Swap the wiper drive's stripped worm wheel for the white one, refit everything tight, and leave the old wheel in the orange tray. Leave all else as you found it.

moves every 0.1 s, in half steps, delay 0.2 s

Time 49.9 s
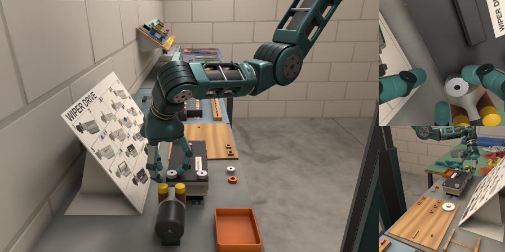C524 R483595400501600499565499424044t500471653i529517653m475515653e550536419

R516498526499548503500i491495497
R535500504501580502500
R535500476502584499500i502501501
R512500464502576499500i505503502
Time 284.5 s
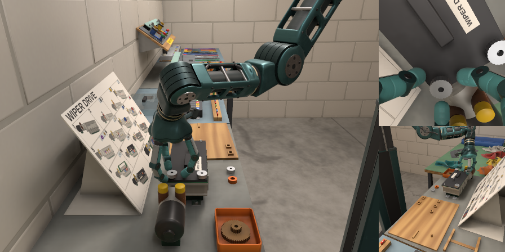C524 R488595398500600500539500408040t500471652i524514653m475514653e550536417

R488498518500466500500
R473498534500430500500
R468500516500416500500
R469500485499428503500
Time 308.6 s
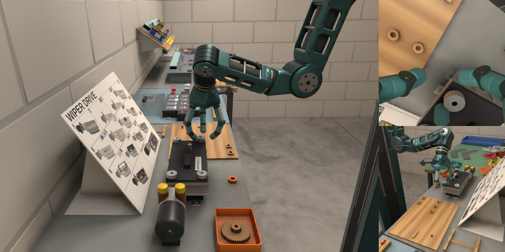C524 R509595453499600499501499400043t500471652i525514652m473516653e574551443

R516498462501404502500m497502501
R538500488499404503500
R533500516498404501500m497502501
R505500535498404501500
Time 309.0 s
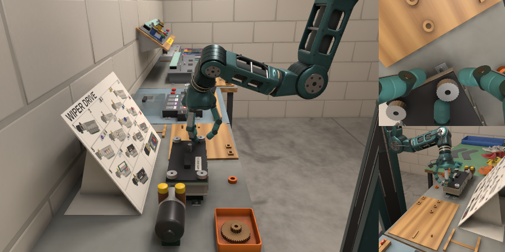C524 R507595447501600500559500419038t500471652i525514652m478513652e580552443

R485500531501446502500
R487500506501522502500
R493500488500576500500
R488500488503596501500m504498499
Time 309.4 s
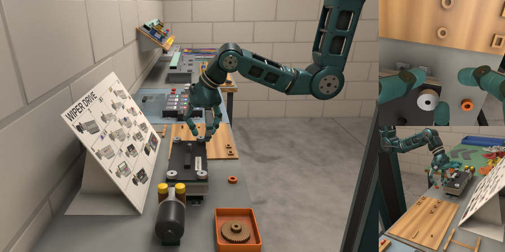C524 R510595452500600500594500466042t500471652i525514652m473515653e590553445

R488500497503600501500
R492500508502602499500m506497498
R503500516502602499500m507496498
R516500517502600499500
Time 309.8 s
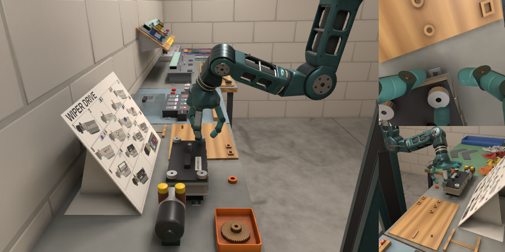C524 R508595450500600499551500414044t500471652i525514652m471517653e580552443

R508500514502556499500m508495497
R479498507502480499500m509495497
R469498490502426499500m508495498
R488498462502406499500m502499500
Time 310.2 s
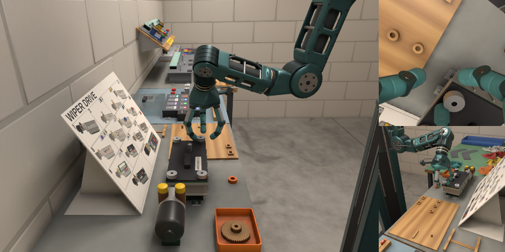C524 R509595452499600499501499400043t500471652i525514652m473516653e574551443

R504500459500424500500m497502501
R506500478501464502500
Rm497502501
R500500500500500500500m498501501
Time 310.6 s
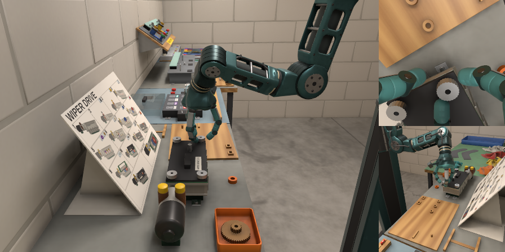C524 R506595447501600500554500416038t500471652i525514652m478512651e579552443

hold
hold
R523500507498460501500
R540500515498420501500
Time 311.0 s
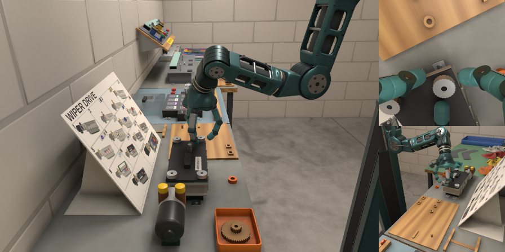C524 R506595446500600501558500418041t500471652i525514652m475514652e580552443

R522500530500406500500
R492498536500418500500
R484500518500482500500
R490502493500554500500
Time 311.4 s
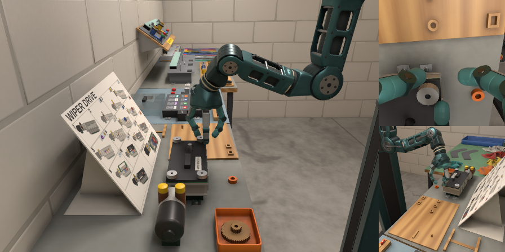C524 R511595451500600500591500460041t500471652i525514652m475514653e590553445

R491500484501590502500
R488500492503600501500m504498499
R491500504503600501500
R497500512503600501500m506497498
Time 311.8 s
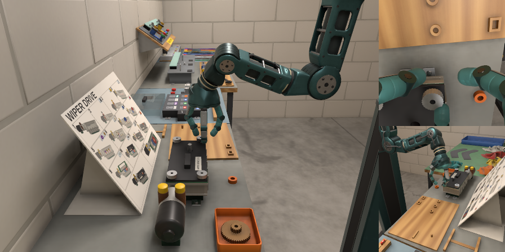C524 R510595450501600499577499437044t500471652i525514652m472516653e586553445

R509500516502600499500m507496498
R514498516502586499500m508495498
R492498512504520498500m509495497
R470500502501448497500m509495497
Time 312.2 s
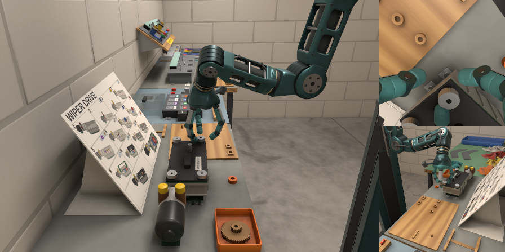C524 R509595452499600499509499400044t500471652i525514652m471517653e575551443

R479500477500412500500
R501500458501404502500m498501501
R527500473501404502500m496502502
R543498503500404500500
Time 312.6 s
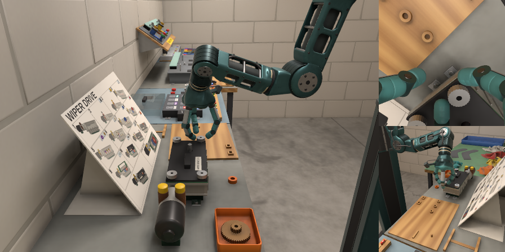C524 R505595451501600499535499406037t500471652i525514652m479512651e575551443

R521498528498404501500m498501501
R492500536499416503500
R484502518501484502500
R493502494502556499500
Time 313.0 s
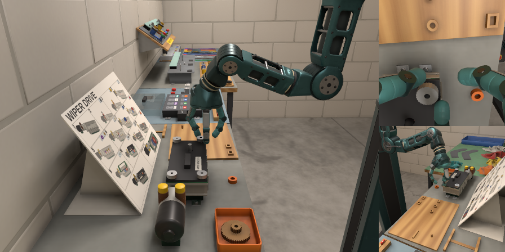C524 R510595451500600500592500460040t500471652i525514652m476514653e590553445

R492500486500590500500m503498499
R488500492503598501500
R488500503503600501500m505497498
R495500513502602499500m506496498
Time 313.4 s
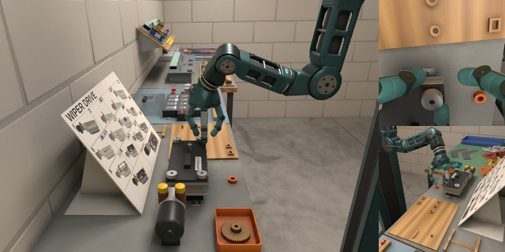C524 R510595450500600499572499430044t500471652i525514652m471517654e584553444

R508498518502600499500m507496497
R515498515502586499500m508495497
R493498510502520499500m509495497
R470498500502448499500
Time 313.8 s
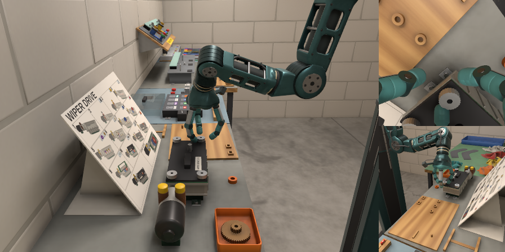C524 R509595451499600499517499401044t500471652i525514652m471517653e576551443

R476498476502412499500m506497498
R501500458500404500500m499501501
R528500474500402500500m496502502
R541500504501404502500
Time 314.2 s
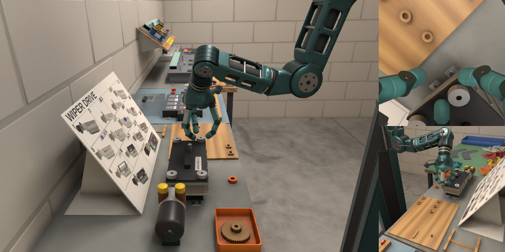C524 R505595451500600500535500406038t500471652i525514652m479512651e575551443

R521500528499404503500
R492500536498418501500
R484500518500484500500
R492500492500554500500
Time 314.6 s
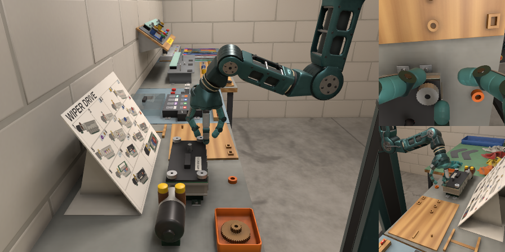C524 R511595450500600500588500453040t500471652i525514652m476514652e590553445

R491500484501590502500
R488500492503600501500
R488500503503600501500m504497499
R495500513502600499500m506497498
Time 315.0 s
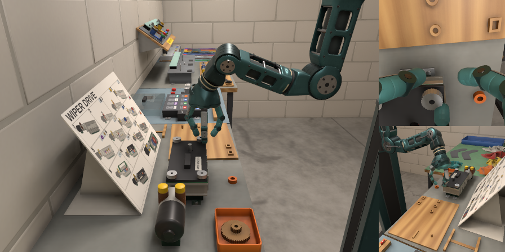C524 R509595450500600499572499430044t500471652i525514652m471517654e584553444

R508500518502600499500m507496498
R515498515502588499500
R495498509502520499500m508495497
R470498500502448499500m508495497
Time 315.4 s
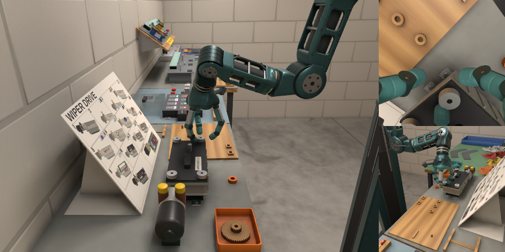C524 R509595452499600499509499400044t500471652i525514652m471517654e575551443

R477498477502412499500m506496498
R497500458502410499500m499500500
R504500465501442502500m497502501
Rm496502502
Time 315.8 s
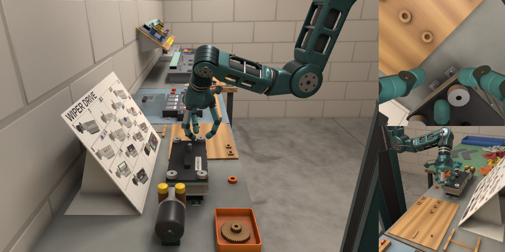C524 R506595451500600500535500406038t500471652i525514652m479512651e576551443

hold
R500500500500500500500
R503500501500494500500
R523500507499460498500
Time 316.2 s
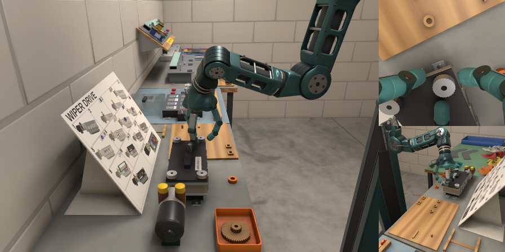C524 R506595446500600500557500418040t500471652i525514652m476514653e580552443

R538500516499424498500
R522500530498408501500
R492500536499418503500
R484500518501484502500
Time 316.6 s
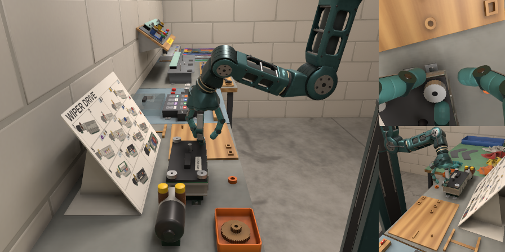C524 R511595448501600500584499445041t500471652i525514652m475514653e590553445

R490502493500554500500
R491500484500590500500m502499499
R488500492503598501500m504498499
R488500503503600501500m505497498
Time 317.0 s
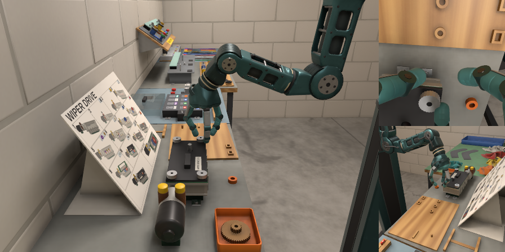C524 R510595451501600499587499451043t500471652i525514652m472516653e589553445

R497500512502600499500
R510498517502600499500m507496498
R514498518504586498500
R494498511504520498500m509495497
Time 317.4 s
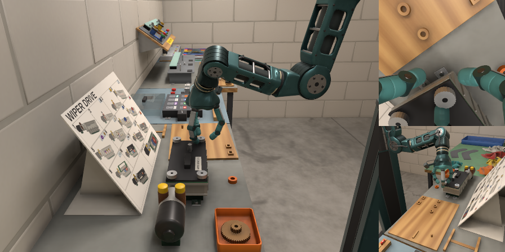C524 R508595450500600499534499406044t500471652i525514652m471517653e579552443

R470500500502448499500m509495497
R476500476500412500500
R501498458500406500500m499500501
R529498472500404500500m496502502
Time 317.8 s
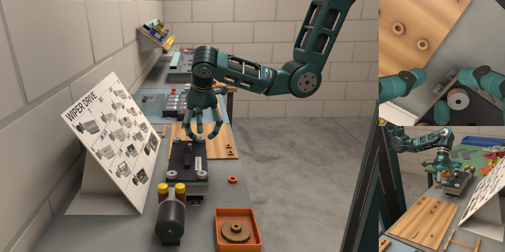C524 R506595453500600500519500402039t500471652i525514652m478513651e574551443

R541500504500404500500
R521500528499404503500
R492500536499416503500
R484500518500484500500
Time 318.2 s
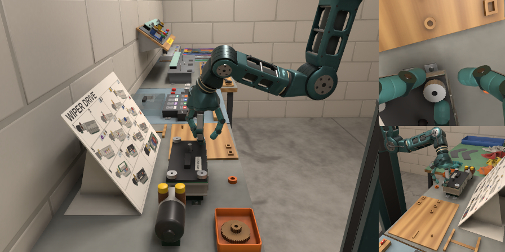C524 R511595449501600500584499445040t500471652i525514652m476514653e590553445

R490500493500556500500
R491500484501590502500m502499499
R488500492503598501500m504498499
R491500504502600499500m505497498
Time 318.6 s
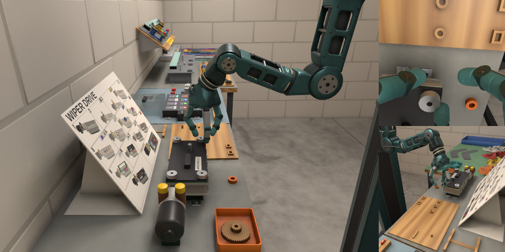C524 R510595451501600499587499451043t500471652i525514652m472516654e589553445

R497500512502602499500
R508498518502600499500m507496498
R514498516502586499500m508495498
R494498511504520498500m509495497
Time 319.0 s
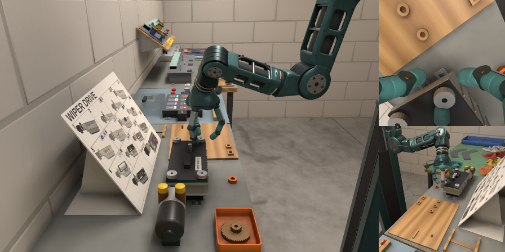C524 R508595451500600499525499403044t500471652i525514652m471517653e576551443

R471500500502448499500m509495497
R476498476500412500500
R497498458500410500500m499501501
R505498467501442502500m496502502
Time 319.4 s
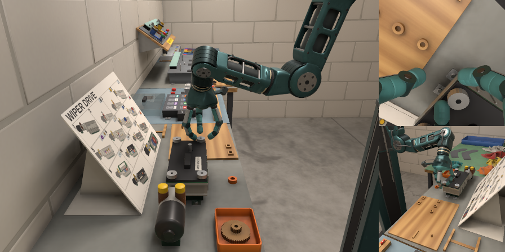C524 R506595453500600499518499402038t500471652i525514652m478513651e574551443

R505500487501480502500
Rm497502501
hold
R501500502500494500500
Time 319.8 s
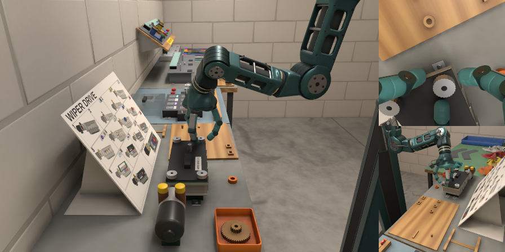C524 R506595446500600500558500418040t500471652i525514652m476514652e580552443

R521500508500460500500
R538500516500424500500
R521500528498408501500
R491498534498418501500
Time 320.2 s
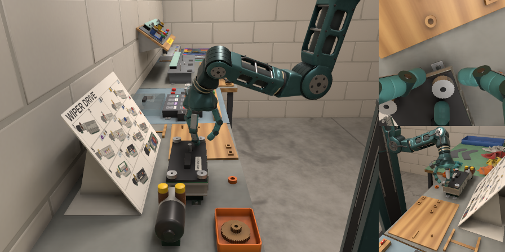C524 R509595447501600500573500432041t500471652i525514652m475514653e588553444

R484498518501484502500
R491502495502554499500
R492500486500590500500m504498499
R490500491503598501500
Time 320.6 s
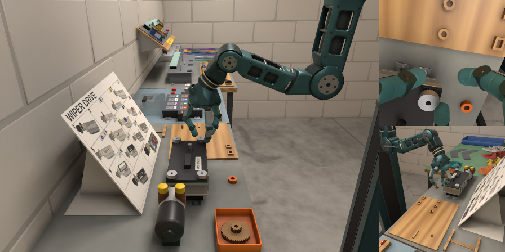C524 R510595452501600500593499464043t500471652i525514652m472516653e590553445

R490498502503600501500m506497498
R497498512502600499500m507496498
R508498518502600499500
R514498518502586499500m509495497
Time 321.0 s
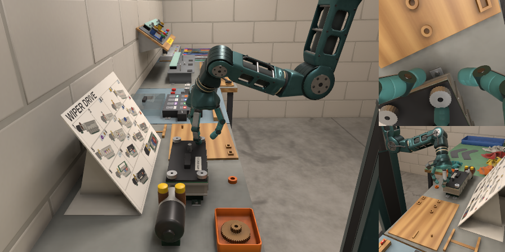C524 R508595450500600499542499409044t500471652i525514652m471517654e578552443

R494500511502520499500
R470500500502448499500m509495497
R478498475502412499500m506497498
R499498457503412501500m499501501
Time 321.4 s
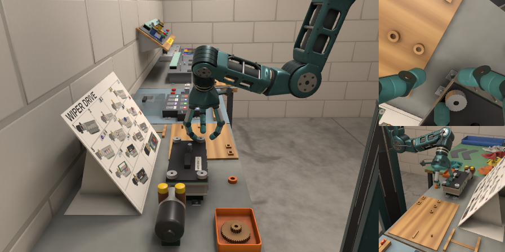C524 R507595453500600499511499401039t500471652i525514652m477513652e574551443

R505500467501444502500m496502502
R503500488m496503502
R501500497498496501500
hold
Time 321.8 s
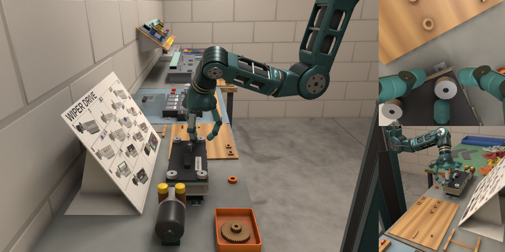C524 R506595447500600500556500417039t500471652i525514652m478513652e579552443

hold
R500498500500458500500
R500496500500414500500
R503500501500396500500
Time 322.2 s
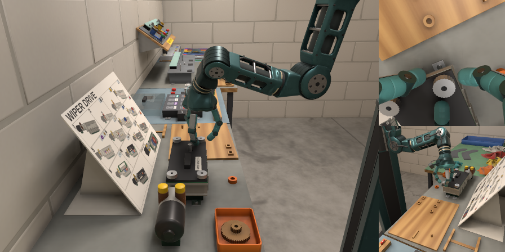C524 R506595446500600500558500418041t500471652i525514652m475514653e580552443

R501502502501402502500
R498502501499438503500
hold
R500502500500496500500
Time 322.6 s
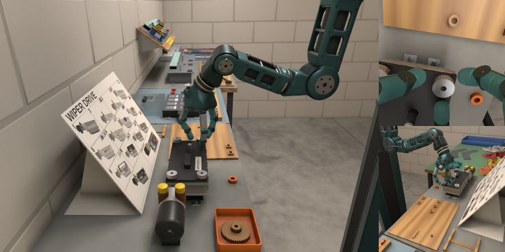C524 R506595446500600500596500473041t500471652i525514652m475514653e587553445

hold
R500500500
Rt500502501i499499501m503498500
Rt500504501i497498501m505497500
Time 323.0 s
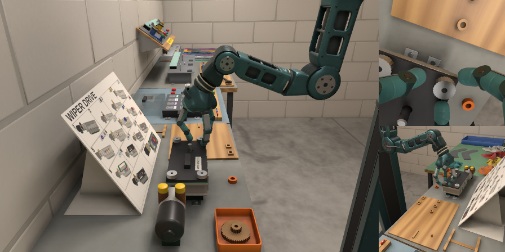C524 R506595446500600500599500483041t500471652i525514652m475514653e588553445

Rt500505500i496498500
Rt500506500i495497500m505497500
Rt500506500i495497500m505497500
Rt500505500i496497500m505497500
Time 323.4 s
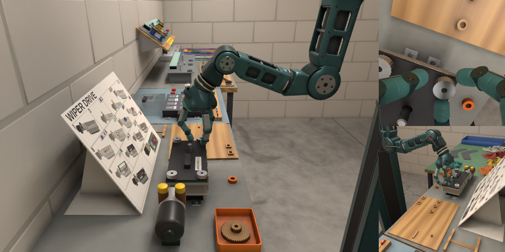C524 R506595446500600500599500483032t500476653i522513653m480512653e588553445

Rt500506500i495497500m501499500
Rt500506500i499500500m500500499
Rt500506500i500500499
Rt500505497i492495496m509495496
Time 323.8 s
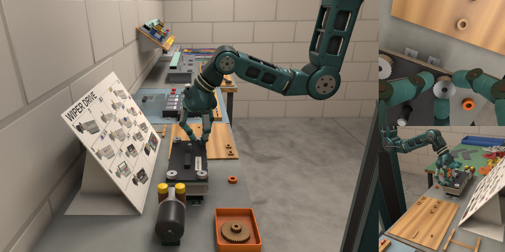C524 R506595446500600500599500483023t500482653i519511653m482510654e588553445

Rt500515491i477487487m523487487
Rt500524485i467481477m533481477
R503498501500506500500t500526483i464480473m535480473
R503498501500536500500m534481474
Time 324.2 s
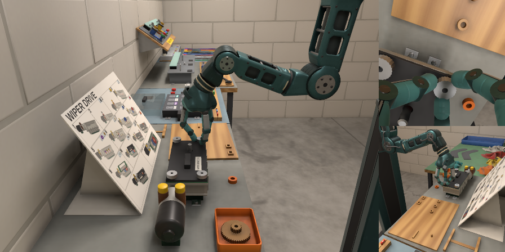C524 R506596446500600500599500483019t500486652i518510652m484509652e588553445

R503498503500570500500
R503498503500588500500
R503498503502592499500
R503498501502592499500
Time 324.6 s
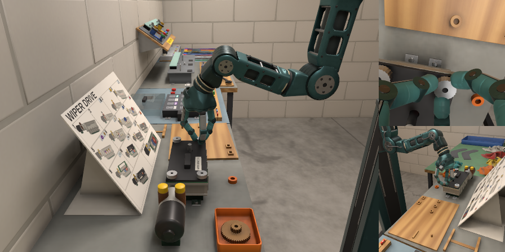C524 R506596447500600500587500451017t500486651i517510652m485509652e585553444

R504498500500590500500
R504498500500590500500
R504498498500584500500
R502498499502552499500
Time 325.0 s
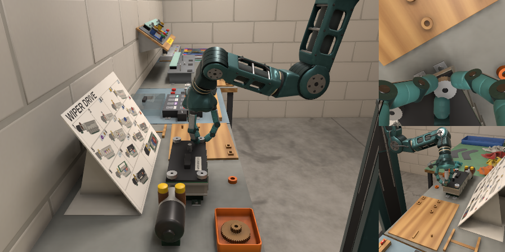C524 R506596447500600500545500411017t500486651i517510652m485509652e578552442

hold
Ri465480474m534482475
Rm534482475
Rt500519489i472484482m527486483
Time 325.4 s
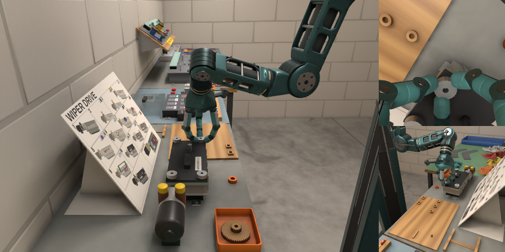C524 R506596447500600501507501400017t500487651i517510652m485509652e572550441

Rt500507497i490494496m510495496
Rt500499500i500500501m499500500
R501498497500502500500t500499500i501500500
Rt500499499i501501499m499501499
Rt500499499i502501499m499501499
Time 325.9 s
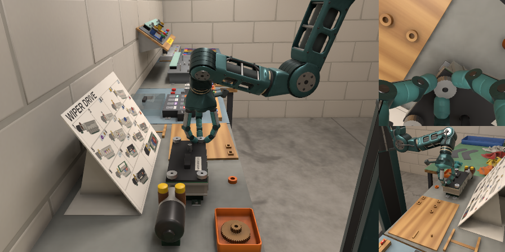C524 R507595447500600500506500400022t500484652i519511653m483510653e572550441

Rt500498499i503502499m497502499
Rt500498499
Ri501500500m499501500
Rt500497500i499499500
R500500500500494500500t500497501m500500501
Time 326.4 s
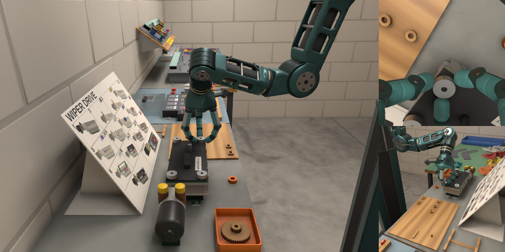C524 R507595447500600501506501400028t500481651i522513652m480511652e571550441

R500500500498466501500t500497501
R500500500498438501500t500498501
R500500500500426500500
R500500500500422500500
